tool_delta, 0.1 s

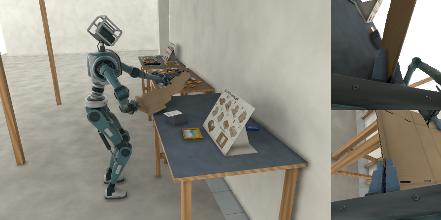R -238 734 2098, 44 27 86, 44 -90 6, 3. L 33 615 2365, 25 -8 -96, -64 -76 -11, 3. Base. Camera 1567, -1 34 94, 100 2 0

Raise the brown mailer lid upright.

R502519499517500521498 L495503500498499509497
